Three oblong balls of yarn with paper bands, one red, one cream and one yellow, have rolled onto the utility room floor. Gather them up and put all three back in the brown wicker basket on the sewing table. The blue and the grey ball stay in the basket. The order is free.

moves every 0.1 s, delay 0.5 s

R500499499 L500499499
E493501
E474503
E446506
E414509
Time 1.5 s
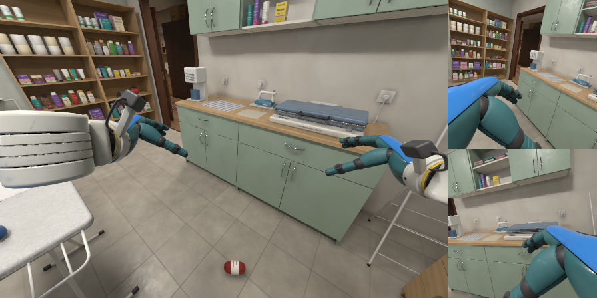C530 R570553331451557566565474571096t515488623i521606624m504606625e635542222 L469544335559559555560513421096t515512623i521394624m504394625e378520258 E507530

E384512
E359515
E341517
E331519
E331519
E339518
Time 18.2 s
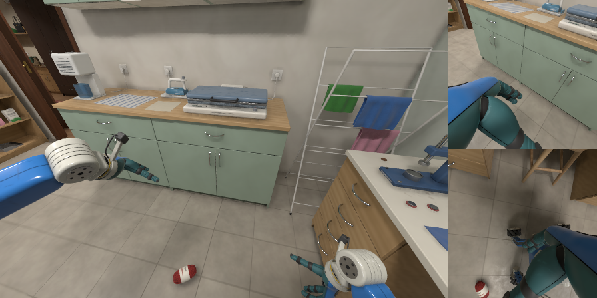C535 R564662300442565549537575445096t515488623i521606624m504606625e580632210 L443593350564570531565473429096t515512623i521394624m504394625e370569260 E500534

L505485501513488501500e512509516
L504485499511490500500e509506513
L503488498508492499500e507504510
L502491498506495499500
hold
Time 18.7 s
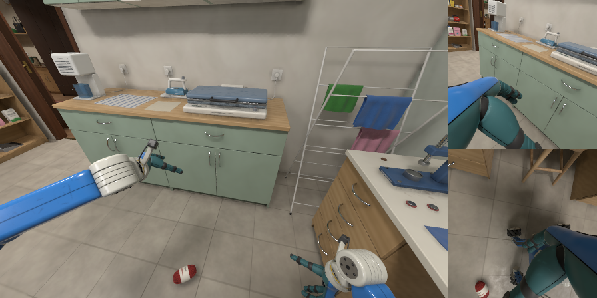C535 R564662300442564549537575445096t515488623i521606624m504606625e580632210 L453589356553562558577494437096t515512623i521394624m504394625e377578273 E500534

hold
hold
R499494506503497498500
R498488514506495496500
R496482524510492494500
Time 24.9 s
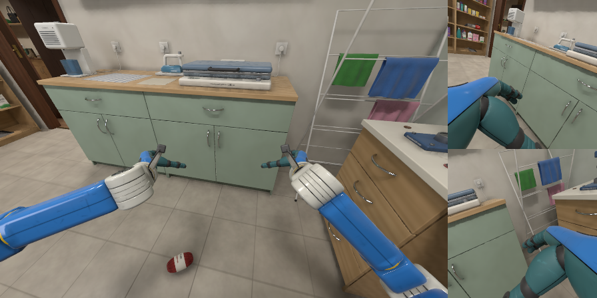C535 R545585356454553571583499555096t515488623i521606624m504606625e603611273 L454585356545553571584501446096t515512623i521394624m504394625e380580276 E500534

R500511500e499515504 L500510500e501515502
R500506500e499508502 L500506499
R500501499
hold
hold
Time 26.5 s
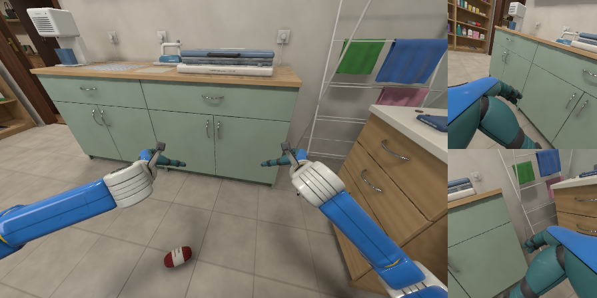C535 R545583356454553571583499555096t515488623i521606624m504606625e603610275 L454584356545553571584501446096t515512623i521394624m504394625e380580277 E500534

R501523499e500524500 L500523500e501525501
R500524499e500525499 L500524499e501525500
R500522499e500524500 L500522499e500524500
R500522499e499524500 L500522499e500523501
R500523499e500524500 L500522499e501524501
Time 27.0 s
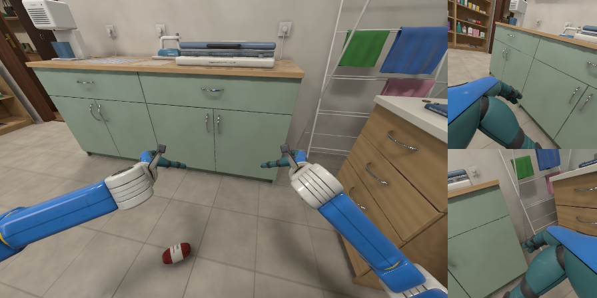C535 R545585357454553571583499555096t515488623i521606624m504606625e603611274 L454585356546553571584501446096t515512623i521394624m504394625e380580276 E500534

R500523500e500524500 L500522499e501524501
R500523500e500524500 L500522499e501524501
R501521500e499524501 L500522500e501523501
R500522499e500524501 L500522500e501524501
R500524499e500525500 L500524500e501525501
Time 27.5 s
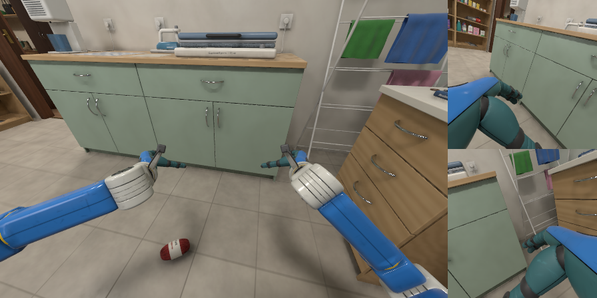C535 R545585356454553571583499555096t515488623i521606624m504606625e603611273 L454585356545553571584501446096t515512623i521394624m504394625e380580276 E500534

R500525499e500525500 L500524499e501526501
R501524500e500525500 L500524499e501526500
R500524499e500525500 L500524499e501526500
R500523499e499525500 L501524499e501525501
R500523499e499524500 L501523500e501524501
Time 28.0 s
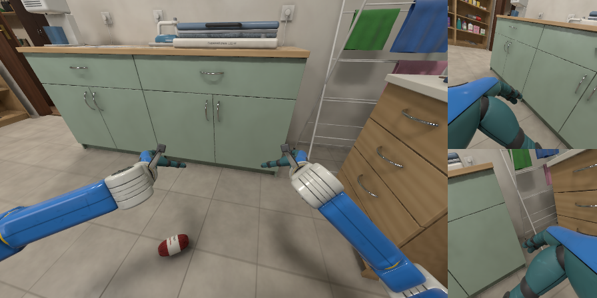C535 R545585357454553571583499555096t515488623i521606624m504606625e603611274 L454585356546553571584501446096t515512623i521394624m504394625e380580276 E500534

R500522500e500524500 L500521500e501523501
R500522500e500523500 L500522500e500523500
R500520499e500522502 L500520499e500522501
R500516499e499521505 L500517499e500521502
R500511499e499516505 L500511499e500516502
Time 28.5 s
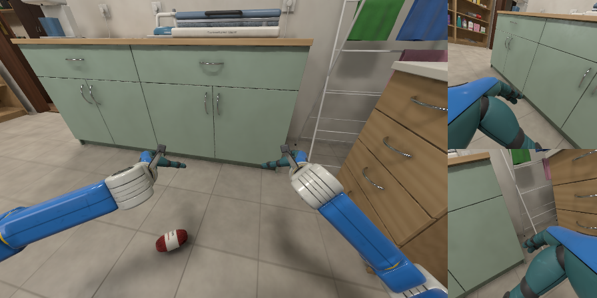C535 R545585356454553571583499555096t515488623i521606624m504606625e603611273 L454585356545553571584501446096t515512623i521394624m504394625e380580276 E500534

R500505500 L500505499e500509501
hold
hold
L500500500
hold
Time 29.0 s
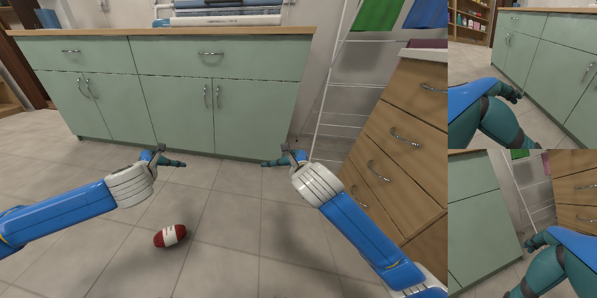C535 R545583356454554571584499555096t515488623i521606624m504606625e602610275 L454583356546553571584501446096t515512623i521394624m504394625e380579277 E500535

hold
L495510497500502501500
L489522495499504501500
L481537493499507501500
L478544492499508501500e478496456
L476550490499509501500e479493454
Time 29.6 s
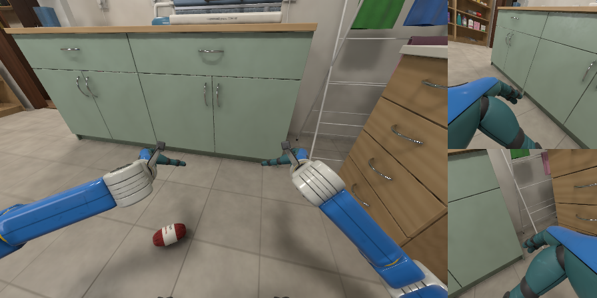C535 R545583357454553571583499555096t515488623i521606624m504606625e602610275 L454583356546553571584501446096t515512623i521394624m504394625e380579277 E500534

L475552489499510501500e483491457
L474553490499510501500e487494461
L474552490499510501500e491496467
L475553490499510501500e495500473
L475552490499510501500
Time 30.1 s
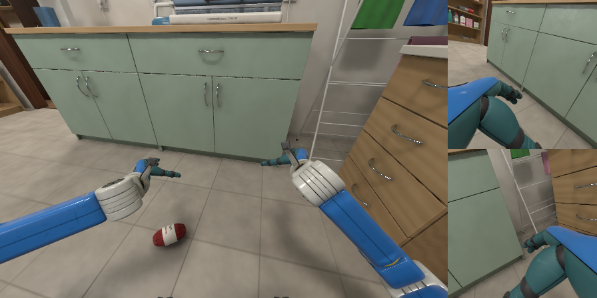C535 R545583357454553571583499555096t515488623i521606624m504606625e603610275 L447598353551555566579501438096t515512623i521394624m504394625e372579260 E500534

L475554490498510501500
L475552490498510501500e503521476
L475553490499510501500e506527476
L475551491499509501500
L475552491499509502500
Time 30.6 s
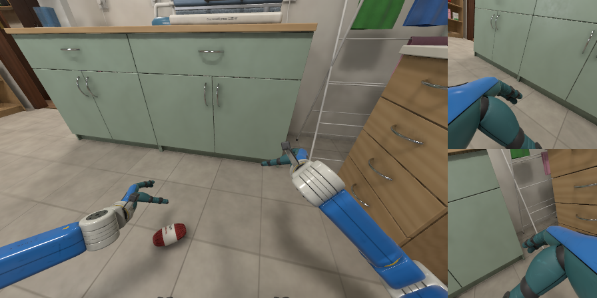C535 R545583357454554571583499555096t515488623i521606624m504606625e603610275 L436624348560557556567502426096t515512623i521394624m504394625e367577245 E500534

L475552491499509502500
L476550491499509501500
L478545492499508501500
L482537493499507501500
L488526494499505501500
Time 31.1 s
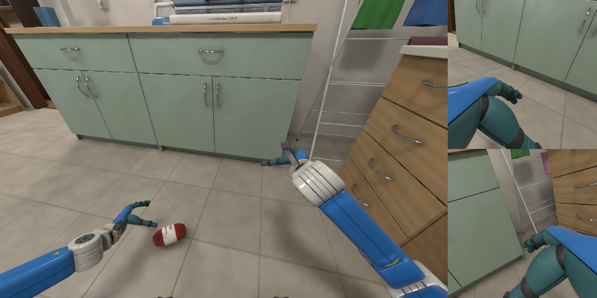C535 R545583357454553571583499555096t515488623i521606624m504606625e603610275 L424650343567560544554501416096t515512623i521394624m504394625e370589235 E500534

L493513497
hold
hold
hold
hold
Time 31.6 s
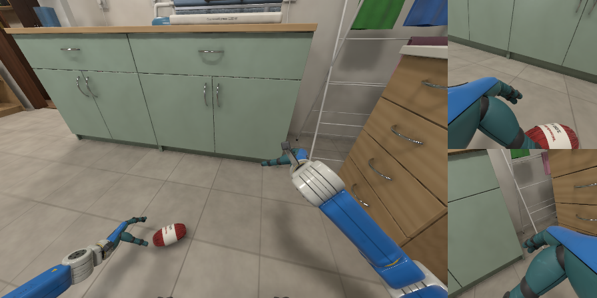C535 R545583357454554571583499555096t515488623i521606624m504606625e603610275 L413673339572561533542500409096t515512623i521394624m504394625e377601232 E500534

hold
L500498501
L500498502
hold
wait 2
L508505503
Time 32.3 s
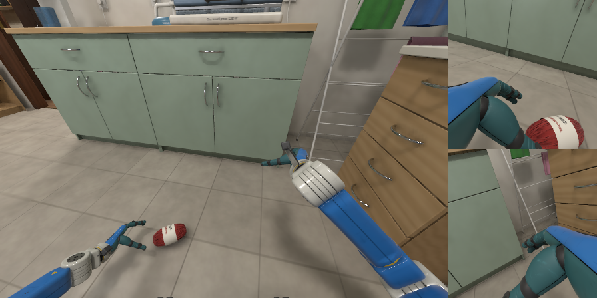C535 R545583357454554571583499555096t515488623i521606624m504606625e603610275 L412675338572562532541500409096t515512623i521394624m504394625e377602232 E500534

L515512506
L523519509501501500500
L525521510
L528523511
L528523511
L527523512
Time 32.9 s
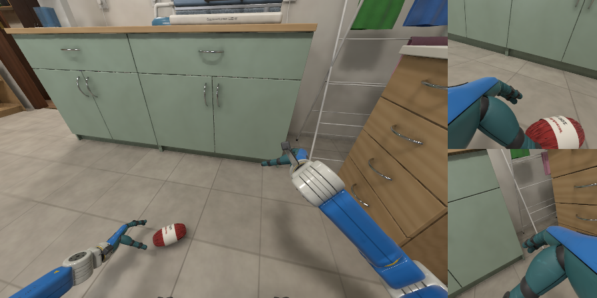C535 R545583357454554571583499555096t515488623i521606624m504606625e603610275 L415677340572562532540499409096t515512623i521394624m504394625e379604234 E500534

L526521511t500495501i500505501m500506500
L522518509t500489501i500512501m500512500
L518514506t500487501i500514501m500512500
L510507504t500487500i500511500m500512500
Lt500488500i500511500m500512500
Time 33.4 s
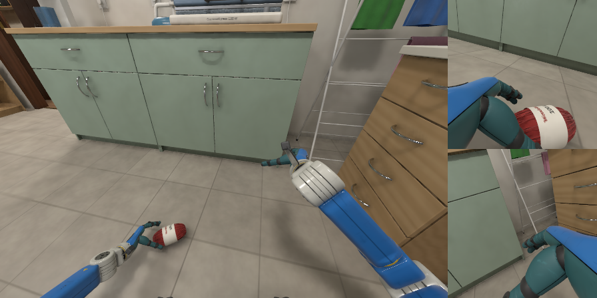C535 R545583357454554571583499555096t515488623i521606624m504606625e603610275 L428689345572561532540500408096t515512623i521394624m504394625e389615240 E500534

Lt500487500i500511500m500512500
Lt500491500i500512500m500512500
Lt499500500i500499500m500512500
L500499500500501500500t500501500m500512500
Lt500494500i500502500m500501499
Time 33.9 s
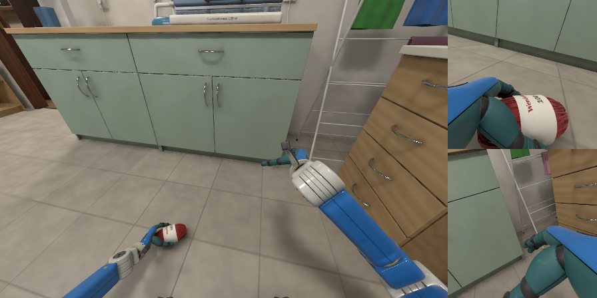C535 R545583357454553571583499555096t515488623i521606624m504606625e602610275 L435695348572562532540500408071t516497624i521410625m504411625e396621244 E500534

Lt500487501i500507500m500501499
Lt500483500i500509500m500502498
hold
hold
L499499500i500507499m500505499
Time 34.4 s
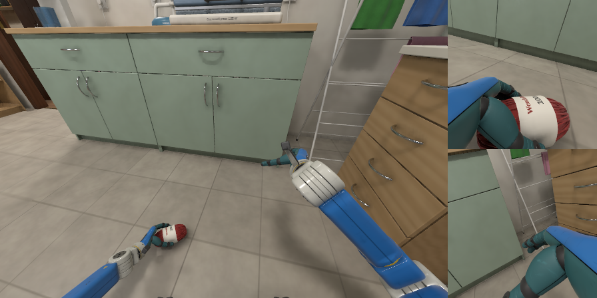C535 R545583357454554571583499555096t515488623i521606624m504606625e602610275 L435695348572562531539500408068t515499624i521413626m504418627e396621244 E500534

hold
Lt500489500i500507500
L500499500i500507500m500505500
hold
Lt500489499
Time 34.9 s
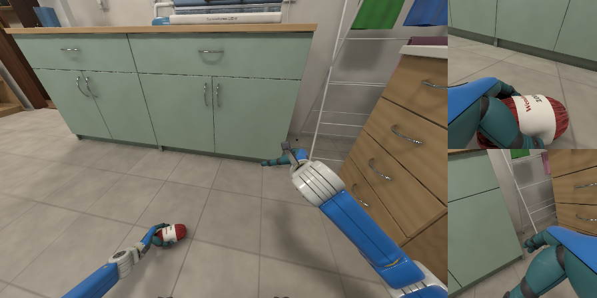C535 R545583357454554571583499555096t515488623i521606624m504606625e602610275 L435695348572562531539500408060t516492624i521416626m504417625e396621244 E500534

L500492500m500505499
L500480500
L500464500t500489500i499508500m500506499
L500451500
L501443501501499500500
L503439501501498499500t500488499i500507499e465455507
